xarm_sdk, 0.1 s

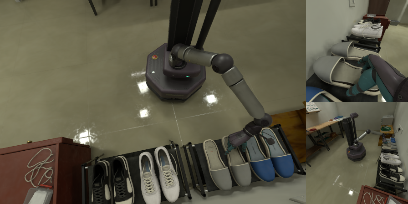R 679 336 407, 53 15 -83, 26 -97 -1, 64, tips 15 -7 124, 15 100 125, 6 43 74, -10 41 65, -21 39 59. Base. Camera 751 -101 1308, -36 -6 -93, -8 100 -3
arm.set_servo_cartesian([678.9, 336.5, 406.5, -179.6, -33.4, 14.6])
arm.set_gripper_position(564)
arm.move_thumb(15.1, -6.9, 124.4)
arm.move_index(15.0, 100.2, 125.1)
arm.move_middle(6.3, 43.3, 73.9)
arm.move_ring(-10.2, 40.6, 65.3)
arm.move_little(-21.5, 38.5, 58.8)
base.move(0.0, 0.0, 0.0)

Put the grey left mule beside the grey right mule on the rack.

arm.set_servo_cartesian([661.1, 332.1, 462.5, -179.6, -33.5, 14.6])
arm.set_gripper_position(567)
arm.move_thumb(15.3, -7.0, 124.4)
arm.move_index(15.0, 100.3, 125.1)
arm.move_middle(6.3, 43.2, 74.1)
arm.move_ring(-10.2, 40.9, 66.0)
arm.move_little(-21.4, 39.5, 59.8)
